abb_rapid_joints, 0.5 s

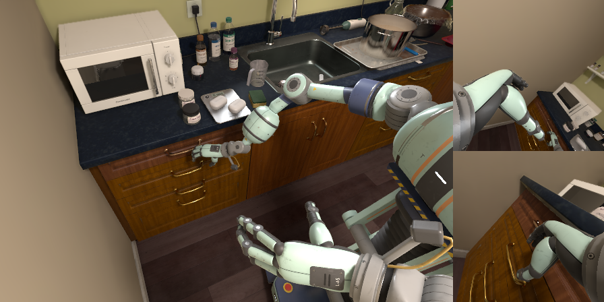R joints 69 55 -119 71 -14 -38 123, 626 -522 -2, 34 -28 -90, 89 -22 40, 65, tips 15 7 124, 21 87 125, 4 86 126, -13 87 122. L joints 70 47 -36 123 70 -64 99, 523 80 535, 9 -91 -40, -99 -11 2, 96, tips 15 12 123, 21 -106 124, 4 -106 125, -13 -107 122. Torso joints 426. Camera 638 284 920, -10 -68 -73, -99 14 0
T_ROB_R: MoveAbsJ [68.5,55.2,-118.7,71.2,-14.3,-38.0,122.7], vmax, fine, tool0;
T_ROB_R: g_MoveTo 64.9;
T_ROB_R: Set_thumb [15.1,6.7,124.1];
T_ROB_R: Set_index [20.9,86.9,125.3];
T_ROB_R: Set_middle [3.7,86.5,125.7];
T_ROB_R: Set_ring [-12.8,87.5,121.6];
T_ROB_L: MoveAbsJ [69.5,47.4,-36.0,122.7,70.2,-64.1,99.1], vmax, fine, tool0;
T_ROB_L: g_MoveTo 96.0;
T_ROB_L: Set_thumb [15.0,12.0,123.1];
T_ROB_L: Set_index [21.1,-105.6,124.2];
T_ROB_L: Set_middle [4.0,-106.2,125.3];
T_ROB_L: Set_ring [-12.6,-106.9,121.5];
Set_torso [426.1];

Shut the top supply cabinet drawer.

T_ROB_R: MoveAbsJ [67.8,55.3,-117.6,69.8,-14.7,-36.7,122.5], vmax, fine, tool0;
T_ROB_R: g_MoveTo 66.4;
T_ROB_R: Set_thumb [15.1,5.7,124.1];
T_ROB_R: Set_index [21.1,87.1,125.3];
T_ROB_R: Set_middle [3.7,88.5,124.7];
T_ROB_R: Set_ring [-13.9,90.1,121.6];
T_ROB_L: MoveAbsJ [69.6,47.4,-36.1,122.7,70.2,-64.2,99.1], vmax, fine, tool0;
